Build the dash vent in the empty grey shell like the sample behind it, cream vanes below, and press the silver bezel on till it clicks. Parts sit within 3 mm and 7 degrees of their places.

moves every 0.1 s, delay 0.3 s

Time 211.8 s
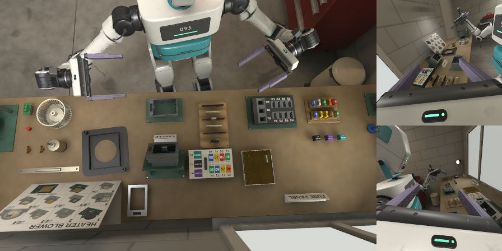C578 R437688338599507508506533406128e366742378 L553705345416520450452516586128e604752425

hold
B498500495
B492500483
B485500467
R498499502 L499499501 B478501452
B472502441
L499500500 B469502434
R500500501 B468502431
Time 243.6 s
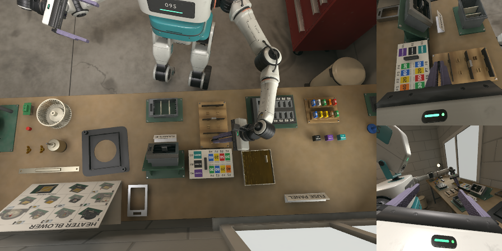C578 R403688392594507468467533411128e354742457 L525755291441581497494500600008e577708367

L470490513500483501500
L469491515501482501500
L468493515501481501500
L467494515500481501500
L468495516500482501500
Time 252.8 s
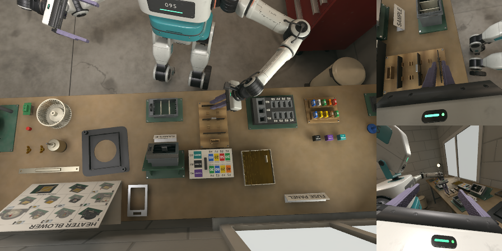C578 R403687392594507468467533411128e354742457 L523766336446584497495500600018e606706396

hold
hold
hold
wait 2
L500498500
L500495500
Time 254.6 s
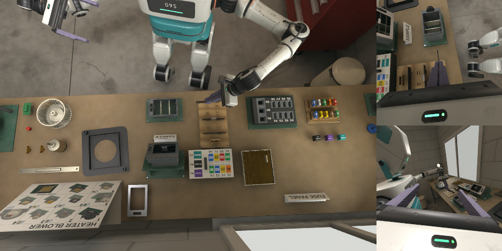C578 R403687392594507468467533411128e354742458 L511749336447585498495500600002e600703386

L448493501
L448496501
L450498500
L458502500499500501500
L468506500
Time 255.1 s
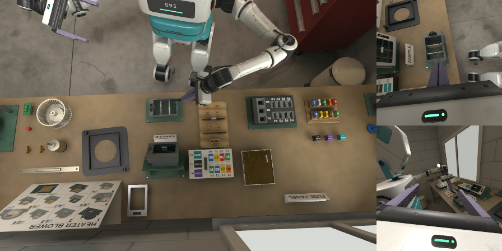C578 R403687392594507468467533411128e354742458 L483744336446584498495499600002e582699371

L480508500
L490509500
L497510500
L500510500
L501509500
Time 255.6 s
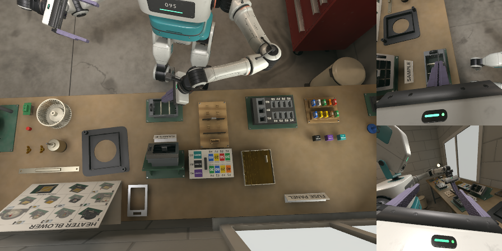C578 R403688392594507468467533411128e354742458 L465746335446584497496500600002e571700364

L500508500e502499501
L500506500e500499500
L500503500
hold
hold
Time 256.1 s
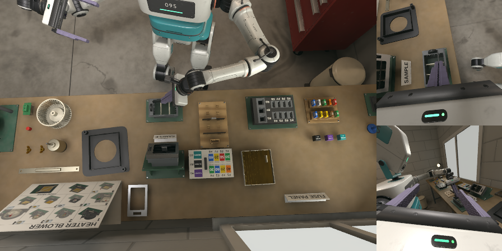C578 R403688392594507468467533411128e354742457 L465751335446584497495500600002e571701364

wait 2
L501501500
L501502501
L500504501
L500505500
L500505500
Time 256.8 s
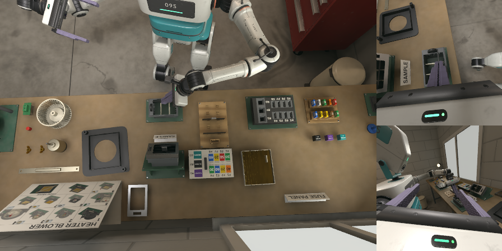C578 R403688392594507468467533411128e354742457 L465752336446584497495500600002e571702364

L500505500
L500505500
L500505500
L500505500
L500505500
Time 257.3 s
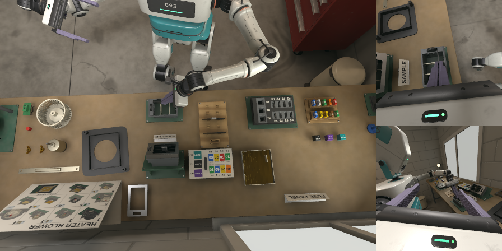C578 R403687392594507468467533411128e354742457 L465755336446584497495500600002e571703364

L500505500
L500504500
hold
hold
L500500500
